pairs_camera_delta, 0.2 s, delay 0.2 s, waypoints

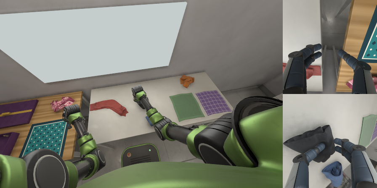R 40 83 959, 57 36 73, 80 -42 -42, 24, tips 0 -22 146, 12 19 147, -12 19 146. L -523 239 819, 0 54 84, -99 13 -9, 42, tips 0 30 145, 12 -29 147, -12 -29 147. Base. Head -11 57. Camera 1701, 0 -54 -84

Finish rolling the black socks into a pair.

R: position x=-2 y=+0 z=+0 rotation rx=-0.3 ry=-1.8 rz=+1.2 grip=+24 thumb thumb_x=+0 thumb_y=-15 thumb_z=+0 index index_x=+0 index_y=+12 index_z=+0 middle middle_x=+0 middle_y=+11 middle_z=+0 | L: position x=+0 y=+0 z=+0 rotation rx=+0.1 ry=+0.2 rz=-0.3 grip=+1 thumb thumb_x=+0 thumb_y=+0 thumb_z=+0 index index_x=+0 index_y=+0 index_z=+0 middle middle_x=+0 middle_y=+0 middle_z=+0 | base forward=+0 left=+0 turn_left=+0.0
